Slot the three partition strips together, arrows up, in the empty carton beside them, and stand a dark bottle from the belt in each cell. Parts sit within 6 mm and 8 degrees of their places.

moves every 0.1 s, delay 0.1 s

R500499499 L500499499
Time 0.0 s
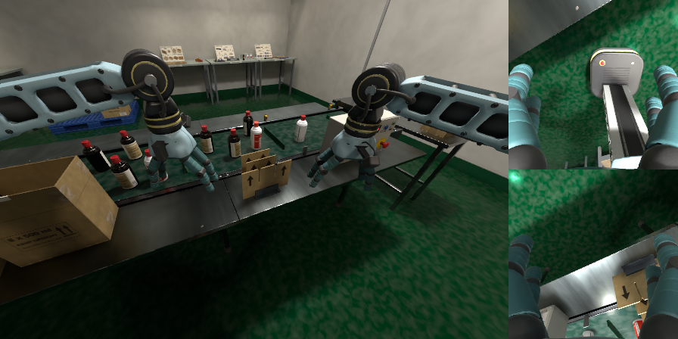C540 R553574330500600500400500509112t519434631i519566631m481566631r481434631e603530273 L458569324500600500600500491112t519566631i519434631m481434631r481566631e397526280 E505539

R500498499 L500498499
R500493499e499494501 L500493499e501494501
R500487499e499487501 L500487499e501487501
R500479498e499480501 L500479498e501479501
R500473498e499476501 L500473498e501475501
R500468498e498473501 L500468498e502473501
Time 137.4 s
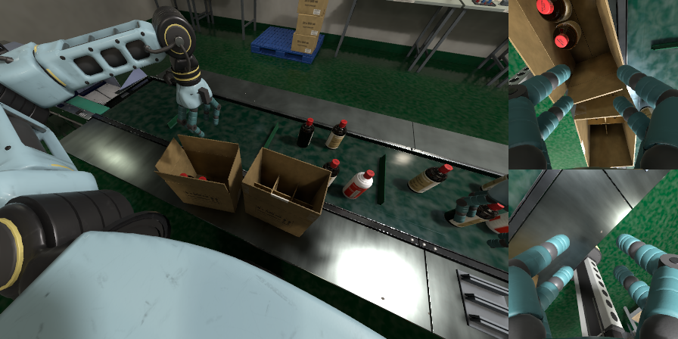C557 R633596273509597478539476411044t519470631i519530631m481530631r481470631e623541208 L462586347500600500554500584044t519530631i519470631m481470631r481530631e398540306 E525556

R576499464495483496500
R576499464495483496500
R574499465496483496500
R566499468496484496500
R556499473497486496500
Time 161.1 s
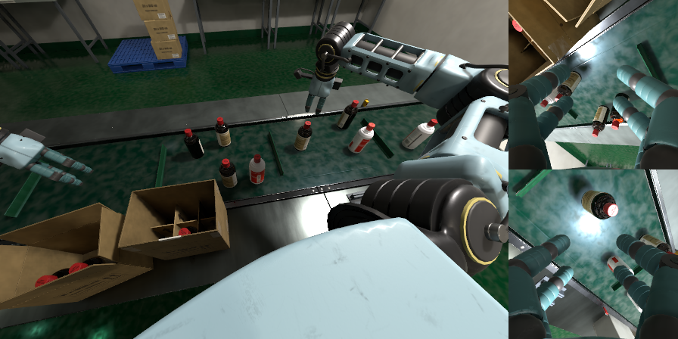C557 R560595390510594532530467589044t519470631i519530631m481530631r481470631e600546310 L382596311540592503418534545044t519530631i519470631m481470631r481530631e385541236 E470556

R525499518502485499500
R513499509501491499500
hold
hold
hold
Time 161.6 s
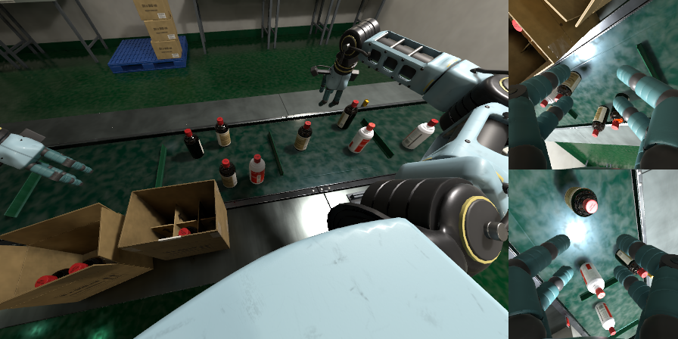C557 R568595397505594534513465593044t519470631i519530631m481530631r481470631e601547309 L382596311540592503417534545044t519530631i519470631m481470631r481530631e385541236 E470556

hold
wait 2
R499499498 L500500497
R498499498
hold
hold
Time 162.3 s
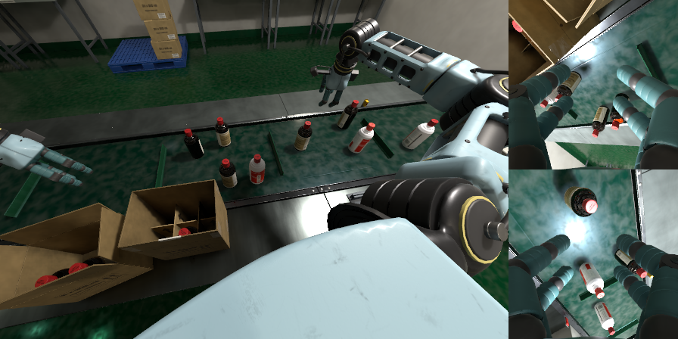C557 R568595397505594535513465593044t519470631i519530631m481530631r481470631e601547309 L382596310540592503418534545044t519530631i519470631m481470631r481530631e385541236 E470556

hold
hold
L500499498 B500498500
B500492500
B501483500
B501473500
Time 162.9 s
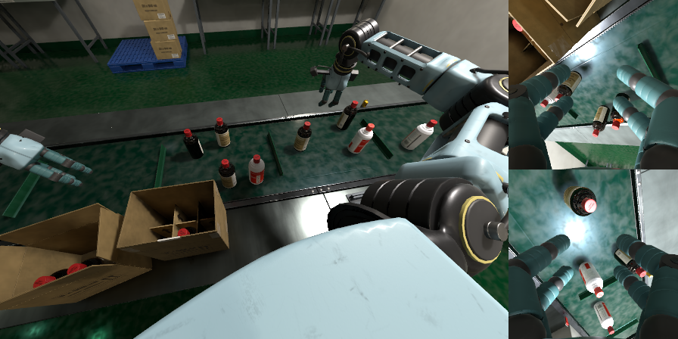C557 R568595397505594535513465593044t519470631i519530631m481530631r481470631e601547310 L382596311540591503418535545044t519530631i519470631m481470631r481530631e386541236 E470556

B501464500
B502457500
B502450500
B502445500
B502441500
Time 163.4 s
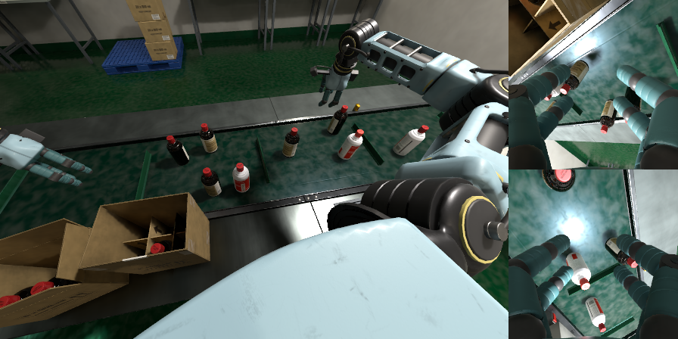C557 R568595397505594535513465593044t519470631i519530631m481530631r481470631e601547309 L382596310540592503418535545044t519530631i519470631m481470631r481530631e386541236 E470556

R501499499 B503440500
B503439500
B502440500
B502443500
B502448499
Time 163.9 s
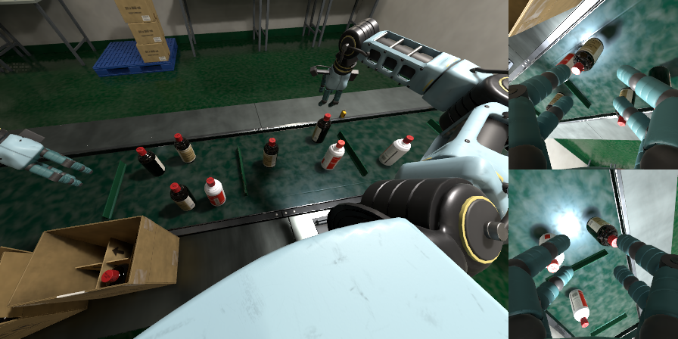C557 R568595397505594534513465593044t519470631i519530631m481530631r481470631e600547309 L382596310540592503417534545044t519530631i519470631m481470631r481530631e385541235 E470556

B502454499
B501461500
B501469500
B501478500
B501488500
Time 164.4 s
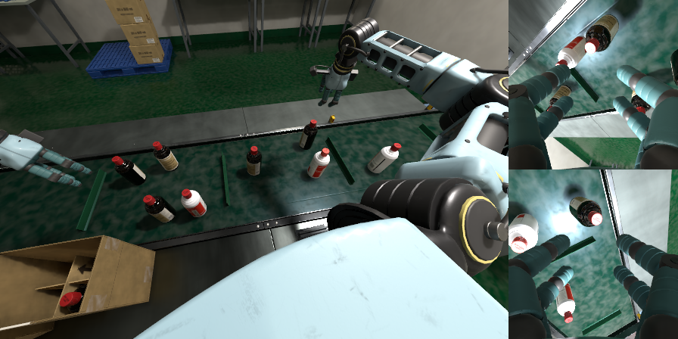C557 R567595397505594534513465593044t519470631i519530631m481530631r481470631e599547308 L381596310540592503417534545044t519530631i519470631m481470631r481530631e383541234 E470556

hold
hold
hold
hold
hold
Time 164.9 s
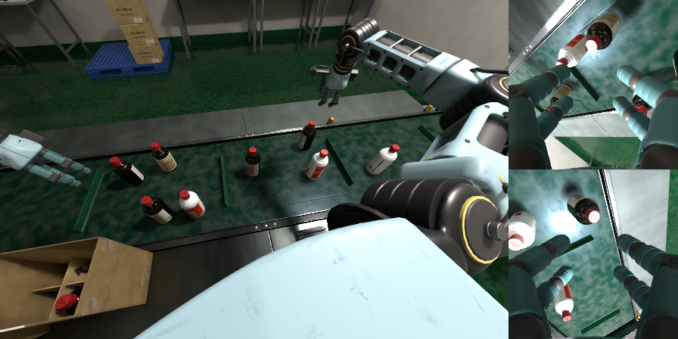C557 R568595397505594535513465593044t519470631i519530631m481530631r481470631e601547310 L382596310540592503418535545044t519530631i519470631m481470631r481530631e386541236 E470556

hold
hold
L499500498
hold
hold
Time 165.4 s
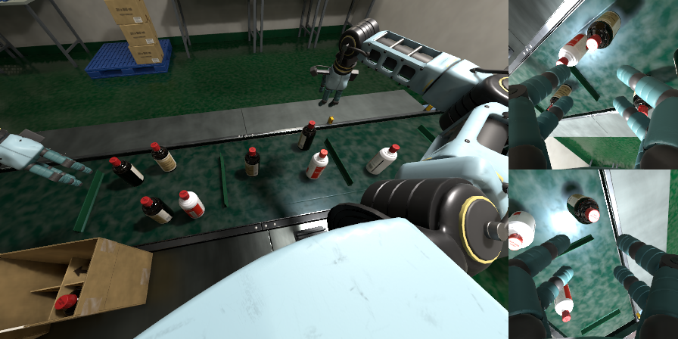C557 R568595397505594534513465593044t519470631i519530631m481530631r481470631e601547309 L382596310540592503417534545044t519530631i519470631m481470631r481530631e385541236 E470556

hold
hold
R500504500 L502504499
R501510502 L505510498
R502521506 L509521499
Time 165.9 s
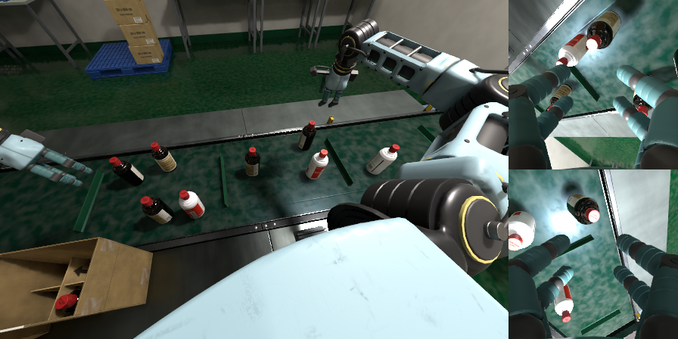C557 R568596397505594534513465593044t519470631i519530631m481530631r481470631e600547310 L382597310540592503418534545044t519530631i519470631m481470631r481530631e385541236 E470556

R503531510 L513532499
R503541514 L518541500
R504547516 L520547500
R504551517 L522550500
R505551516 L522551499
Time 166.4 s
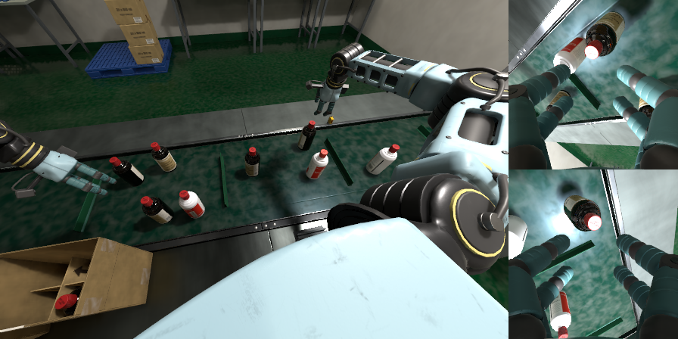C557 R569612403505594534513466593044t519470631i519530631m481530631r481470631e597547314 L389612311540592503418535545044t519530631i519470631m481470631r481530631e385546236 E470556

R504547515 L521547499
R504541513 L518541499
R503531510 L513531499
R502521506 L509521499
R501510503 L505511498
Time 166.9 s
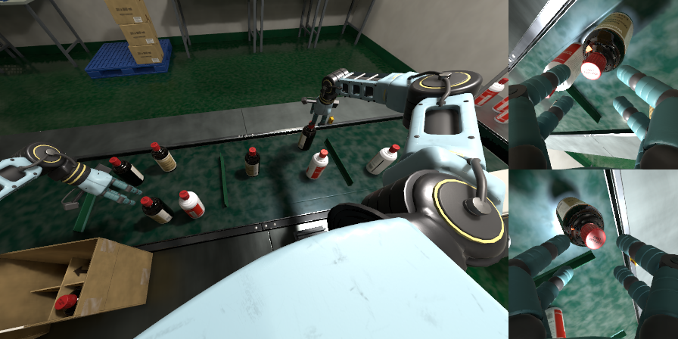C557 R571631409505594534513466593044t519470631i519530631m481530631r481470631e588550321 L397631311540592503418535545044t519530631i519470631m481470631r481530631e386554237 E470556

hold
R500500498501500500500
R499499498
hold
hold
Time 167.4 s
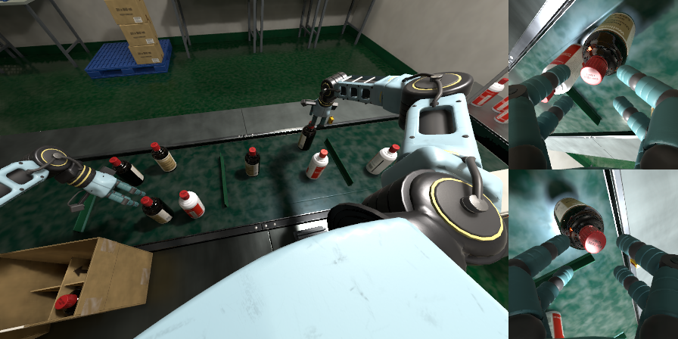C557 R571633410505594535513465593044t519470631i519530631m481530631r481470631e586551322 L397633311540592503418534545044t519530631i519470631m481470631r481530631e386555238 E470556

L499500497
R499499498 L498500495
R498498497 L498500494500499499500
L498499493
hold
hold
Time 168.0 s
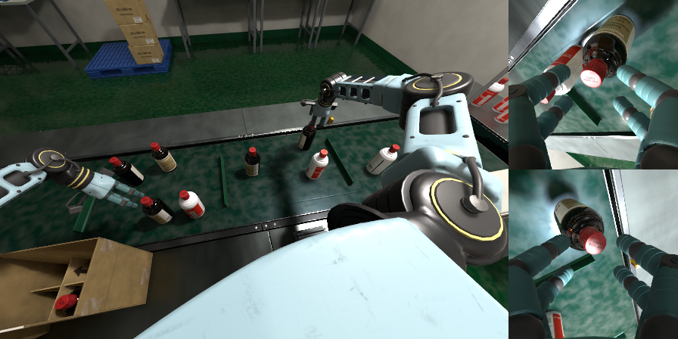C557 R570633410505594535513465593044t519470631i519530631m481530631r481470631e587551322 L397633310541591503417535544044t519530631i519470631m481470631r481530631e385555236 E470556

hold
hold
R500503500t500505500i500495500m500495500r500505500 L501503499t500495500i500505500m500505500r500495500
R500507501 L503507500
R500513503t500505500m500495500r500505500 L507513501t500495500i500505500m500505500r500495500
R501517505t500505500i500495500m500495500r500505500 L509518502499501501500t500495500i500505500m500505500r500494500
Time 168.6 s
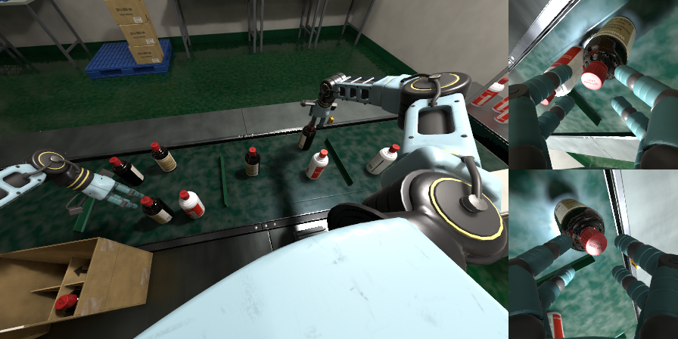C557 R570634411505594535513465593036t519474631i519526631m481527631r481473631e585552323 L397634310541591503417535544036t519526631i519474631m481474631r481527631e385556237 E470556

R502520506t500505500i500495500m500495500r500505500 L511521502t500495500i500505500m500505500r500494500
R501519506t500505500m500495500r500505500 L510520503t500495500i500505500m500505500r500494500
R501514505501501499500t500505500i500495500m500495500r500505500 L508515502t500495500i500505500m500505500r500494500
R500509502t500505500i500495500m500495500r500505500 L505509500t500495500i500505500m500505500r500494500
R500504500t500505500m500495500r500505500 L503505499t500495500i500505500m500505500r500494500
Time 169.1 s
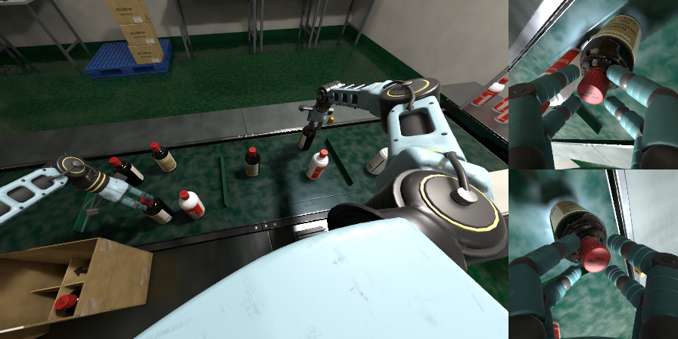C557 R571642413505594535513465593023t519482631i519520631m481520631r481480631e579557326 L401642311540592502418535544022t519519631i519481631m481480631r481519631e388560240 E470556

R499501498500500500500t500505500i500496500m500495500r500505500 Lt500495500i500505500m500505500r500494500
R500499498t500505500i500496500m500495500r500505500 Lt500495500i500505500m500505500r500494500
Rt500505500i500496500m500495500r500505500 Lt500495500i500505500m500505500r500494500
Rt500505500i500496500m500495500r500505500 Lt500495500i500505500m500501500r500494500
Rt500506500i500496500m500495500r500505500 Lt500495500i500505500r500494500
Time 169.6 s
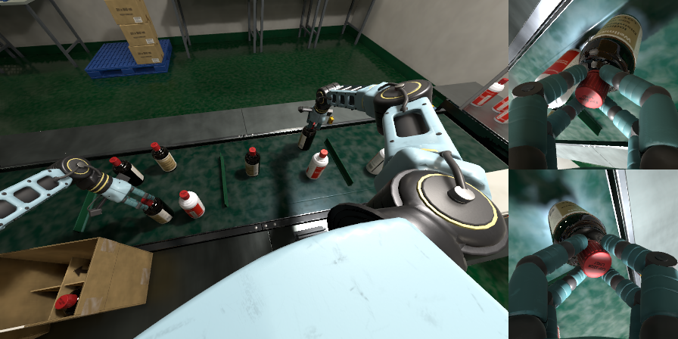C557 R571643414505594535513465593010t519488631i519514631m481513631r481487631e579558326 L402643311540592502417535544008t519512631i519488631m481485632r481511632e388560241 E470556

Rt500506500i500496500m500495500r500505500 Lt500494500i500506500r500494499
Rt500506499i500495500m500494499r500506499 Lt500494499i500506499m500501499
Ri500495500m500493499r500506499 Lt500498499i500503499m500504499
Ri500494500 Lt500495497i500509495m500511496r500490495
Ri500493499 Lt500491495i500516492m500518493r500483491
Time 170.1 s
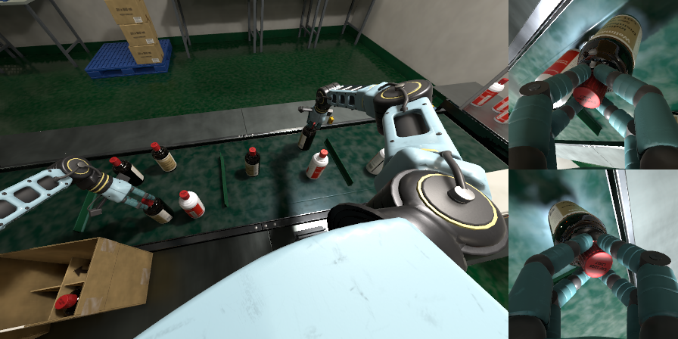C557 R571643414505594535513465593003t519492632i519511632m481510632r481491632e579558326 L402643311540592502417535544002t519508631i519490632m481484632r481508632e388560241 E470556

Ri500496498m500495498r500503498 Lt500487493i500520489m500522490r500478488
Rt500509496i500489495m500488495r500511495 Lt499489494
Rt500513494i500482491m500481491r500518491 Lt499490495
Rt499516492i500479489m500478488r500522489 Li500517491r500481490
Rt499514493 L500498498t499492497i500514493m500514494r500484492
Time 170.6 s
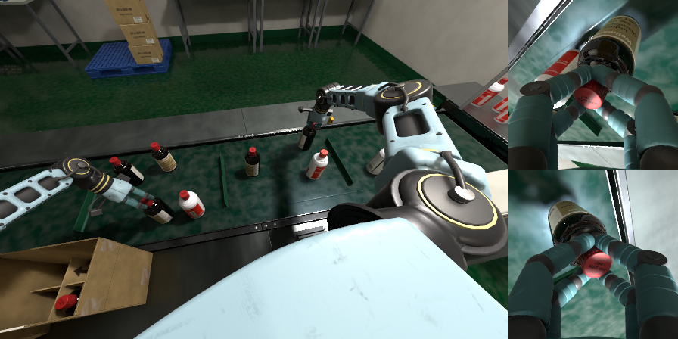C557 R571643414505594534513465593000t520494631i519509631m481507632r481492631e579558326 L402643311540592502417535544000t519506629i519493630m481489630r481505631e388560241 E470556

Lt499494498i500512495m500512495r500487494
hold
R500497498 Lr500486493
Lt499493497i500512494
hold
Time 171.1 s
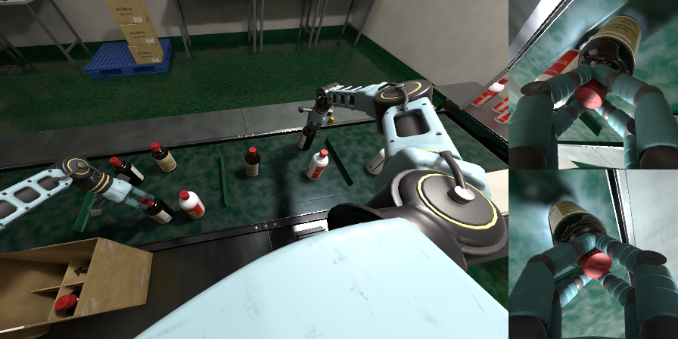C557 R571643413505594534513465593000t520496631i519508631m481506631r481493631e579558326 L402643311540592502417535544000t519506630i519493631m481489631r481506631e388560240 E470556

hold
R500495498 L500497498
R500491498 L500493498
R499482498 L500485498
R499471497 L500475498t499491496i500514493m500514494r500484492e497486498
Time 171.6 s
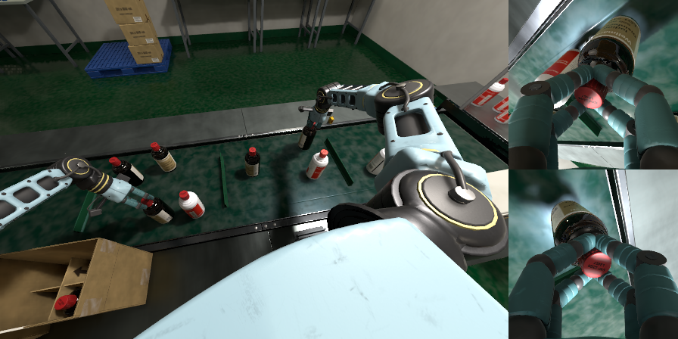C557 R571642413506594534513465593000t520496631i519508631m481506631r481493631e580556325 L402642311540592502417535544000t519506630i519493630m481489630r481506631e388559239 E470556

R499456497 L499461497t499490496i500516492m500515493r500482491e495479495
R499440496 L499446497t499489495i500518491m500517492r500480489e494473493
R499427497 L500433498500501499500
R499420497 L500425498i500518490
R496418494500499500500 L499421497500502499500
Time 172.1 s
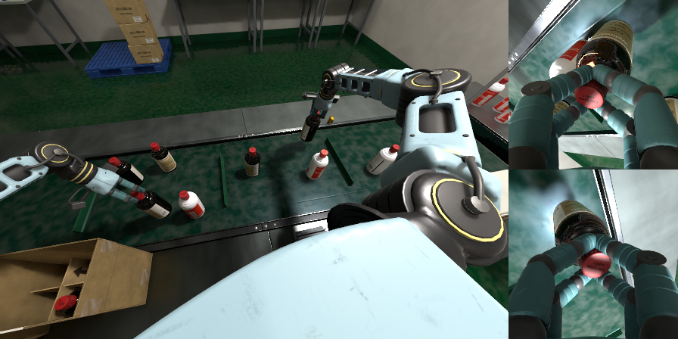C557 R571621413505594535513465593000t520496630i519508631m481506631r481493631e587548321 L402623311540592502417535545000t519506630i519494631m481491630r481506631e385548235 E470556

R492417491 L498419495
R485419484 L496419493500502500500
R479422478 L495419489
R472426471 L493422485500503500500e504470493
R467431465e501483496 L490426479500505499500
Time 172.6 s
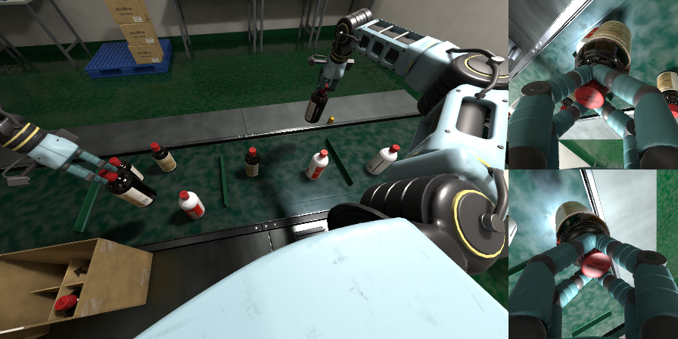C557 R567590409505593535513464593000t520496630i519508631m481506631r481493631e591542317 L401592309539592502418534546000t519506630i519494631m481491630r481505631e384538231 E470556

R461440460499502500500e498483498 L485436471499510499500
R457451455499504500500e497485499 L480448462499515500500
R451465451499508500500e495486500 L474465452499521501500
R447477447499510500500e493487502 L469478444499526501500
R444487443499512500500e489486505 L466489437498531501500
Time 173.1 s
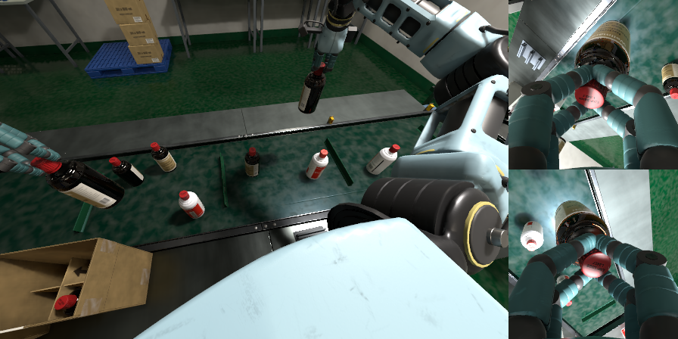C557 R548566391507593535518464592000t520496630i519508631m481506631r481493631e592535315 L393566295538592494429533562000t519506630i519494631m481491630r481505631e383529221 E470556

R442493441499513500500e484485508 L464495434498534501500
R442496440499512501500e479483510 L464497432499535502500e496498465
R442498440498510501500e475481511 L465498434499534502500e501487462
R442498440498507501500e470479512 L469498440499531502500e505481465
R443498440498505500500e465477512 L474498449499526501500e507483471
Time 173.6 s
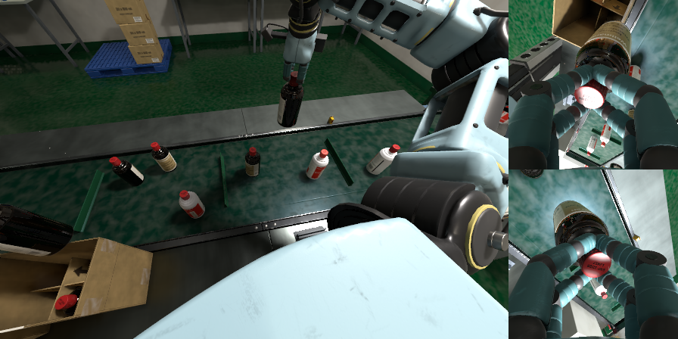C557 R524564367513594533534465587000t520496630i519508631m481506631r481493631e585528319 L378565267528593477465532588000t519506630i519494631m481491630r481505631e382527205 E470556

R443499441e460476511 L481498462499519501500e506488479
R443499441e456476509 L488498474499513501500e504491487
R443499441499498501500e452476507 L494498486499508501500
R443499441499496501500e449477505
R444498441499493501500e445479502 L500497498
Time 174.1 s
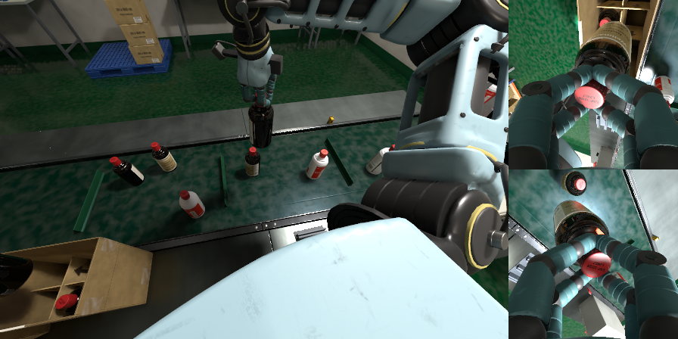C557 R501564345514594532536465586000t520496630i519508631m481506631r481493631e570520323 L371565255521594471485532594000t519506630i519494630m481491630r481505631e384524198 E470556

R444498440498491501500e443481498
R444499440498488501500e441484494
R444499440498486501500e440486490
R444498440499484501500e439489486
R445498440499482501500e440492483
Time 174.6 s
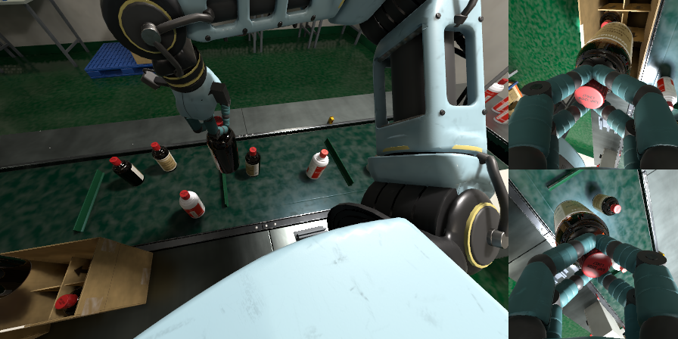C557 R477564320510594533524466591000t520496630i519508631m481506631r481493631e546511321 L370565254520593471487532594000t519506630i519494630m481491630r481505631e384524198 E470556

R446499441499480501500e441496479
R447499442498478501500e444499476
R452499448498479501500e451502476
R459499455499482501500e459503477
R471499466499486501500e470503482 L503497499
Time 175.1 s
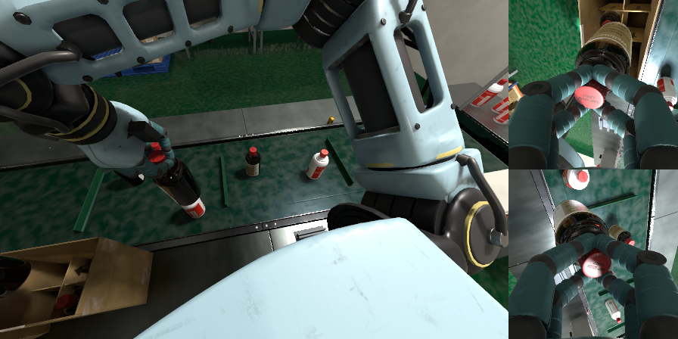C557 R451564294500594533494467594000t520496630i519508631m481506631r481493631e518509310 L371565255520593471487532594000t519506630i519494630m481491630r481505631e385524199 E470556

R481498476499490502500
R491498487
hold
hold
R502498498
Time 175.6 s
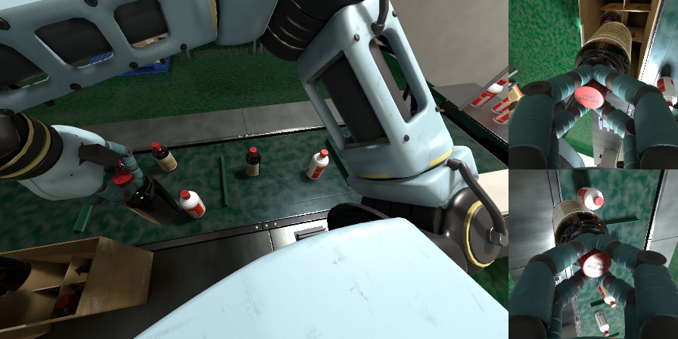C557 R443564287495595532484467593000t520496630i519508631m481506631r481493631e514510307 L371565255520593471487532594000t519506630i519494630m481491630r481505631e385524199 E470556

hold
hold
hold
R504498499 L503497499
R505499500 L505497500
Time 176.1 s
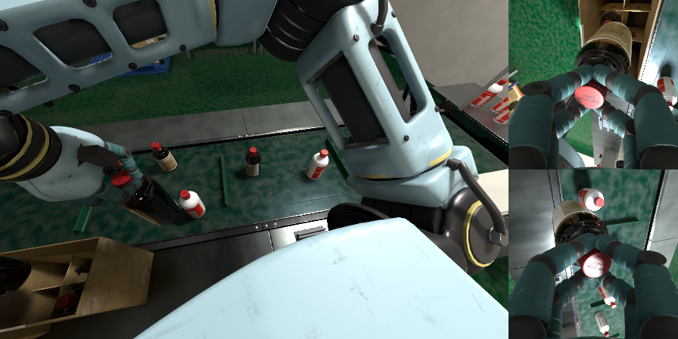C557 R443564287495595532484468593000t520496630i519508631m481506631r481493631e514510307 L371565255520593471487532594000t519506630i519494630m481491630r481505631e385524199 E470556

hold
hold
hold
L502497499
hold
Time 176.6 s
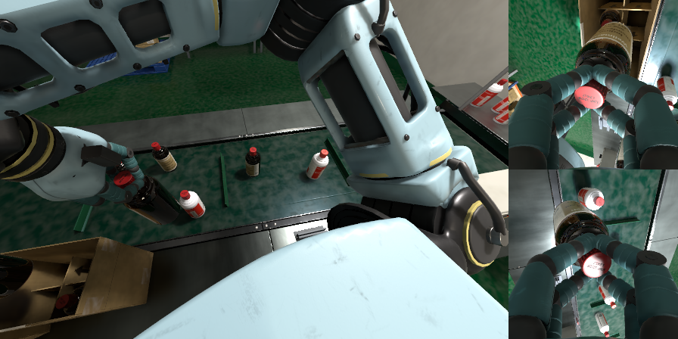C557 R444565287495595532484468593000t520496630i519508631m481506631r481493631e514510307 L371565255520593471487532594000t519506630i519494630m481491630r481505631e384524198 E470556

hold
hold
hold
hold
hold
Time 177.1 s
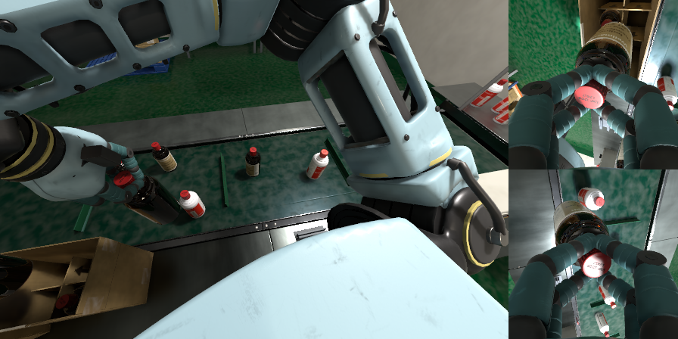C557 R444565287495595532484468593000t520496630i519508631m481506631r481493631e514510307 L371565255520593471487532594000t519506630i519494630m481491630r481505631e385524198 E470556

hold
hold
hold
hold
B500501500
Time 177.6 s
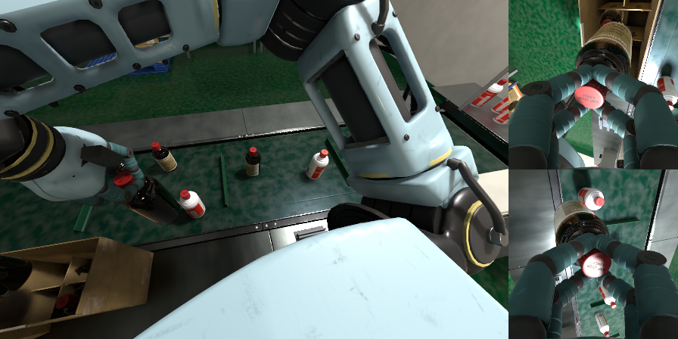C557 R444565287495595532484468593000t520496630i519508631m481506631r481493631e514510307 L371565255520593471487532594000t519506630i519494630m481491630r481505631e385524198 E470556

B500502500
B500504500
B501506500
B501507500
B501508500
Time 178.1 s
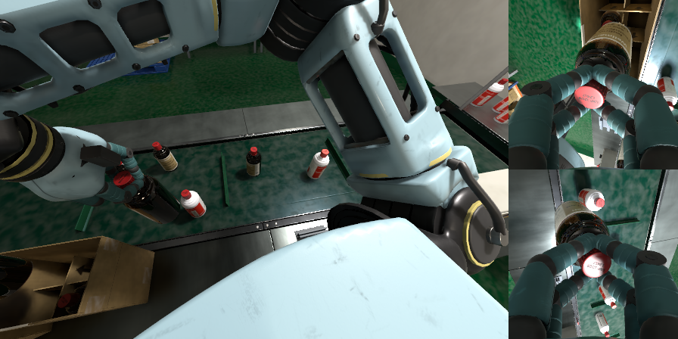C557 R444565287494595532484468593000t520496630i519508631m481506631r481493631e513510307 L371565255520593471486532594000t519506630i519494630m481491630r481505631e384524198 E470556

B501509500
R503498499501500500500 B501510500
R503498499 B501510500
B501510500
B501510500
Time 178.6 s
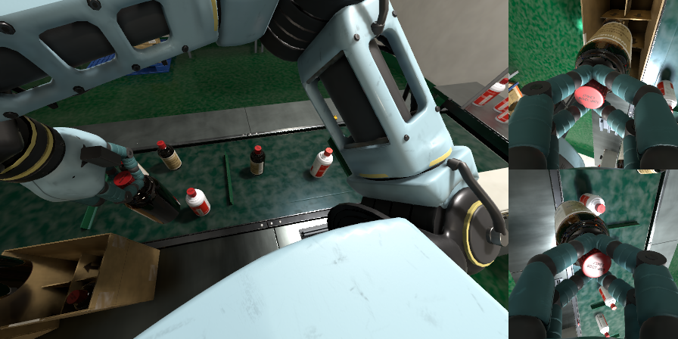C557 R444565287495594533484467593000t520496630i519508631m481506631r481493631e513510307 L371565255520593471487532594000t519506630i519494630m481491630r481505631e384524198 E470556

B500510500
B500510500
B501509500
B501508500
B501507500
